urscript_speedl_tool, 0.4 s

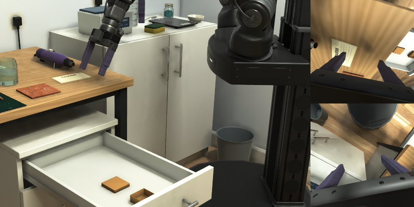R -48 351 1962, 0 100 0, 1 0 -100, 110. L -217 491 1670, -35 87 -36, 73 0 -69, 96. Camera 1282, 1 35 94, 100 -2 0

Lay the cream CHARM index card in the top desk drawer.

speedl(in_tool([0.000, 0.000, 0.000, 0.00, 0.00, 0.00]), a=5) # right
rq_move(0) # right
speedl(in_tool([-0.001, -0.025, 0.004, 0.03, 0.00, 0.05]), a=5) # left
rq_move(49) # left
